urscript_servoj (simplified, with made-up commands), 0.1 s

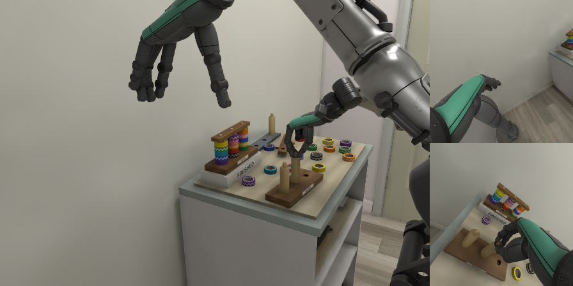R joints 42 36 -54 129 14 -100 67, 439 -88 133, 9 -1 -100, 99 -12 9, 2, tips 16 40 123, 24 58 125, 6 57 124, -10 43 56, -22 42 51. L joints 11 87 36 108 89 -95 16, 405 437 422, 0 0 -100, -100 0 0, 96, tips 15 12 123, 21 -106 124, 4 -106 125, -13 -107 122, -28 -104 102. Torso joints 276. Base. Camera 105 811 532, 53 -77 -36, -83 -55 -5
right: servoj([0.7285, 0.6348, -0.9366, 2.2573, 0.2410, -1.7410, 1.1636])
right: rq_move(249)
right: set_thumb([0.016, 0.040, 0.123])
right: set_index([0.024, 0.058, 0.125])
right: set_middle([0.006, 0.057, 0.124])
right: set_ring([-0.010, 0.043, 0.056])
right: set_little([-0.022, 0.042, 0.051])
left: servoj([0.1877, 1.5173, 0.6267, 1.8808, 1.5523, -1.6555, 0.2797])
left: rq_move(0)
left: set_thumb([0.015, 0.012, 0.123])
left: set_index([0.021, -0.106, 0.124])
left: set_middle([0.004, -0.106, 0.125])
left: set_ring([-0.013, -0.107, 0.122])
left: set_little([-0.028, -0.104, 0.102])
set_torso([0.276])
set_base([0.000, 0.000, 0.0000])

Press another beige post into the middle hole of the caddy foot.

right: servoj([0.7132, 0.6384, -0.9481, 2.2476, 0.2290, -1.7233, 1.1685])
right: rq_move(255)
right: set_thumb([0.018, 0.053, 0.118])
right: set_index([0.021, 0.047, 0.121])
right: set_middle([0.006, 0.053, 0.123])
right: set_ring([-0.011, 0.044, 0.055])
left: servoj([0.1868, 1.5210, 0.6249, 1.8787, 1.5542, -1.6524, 0.2797])
set_base([0.000, 0.000, 0.0001])
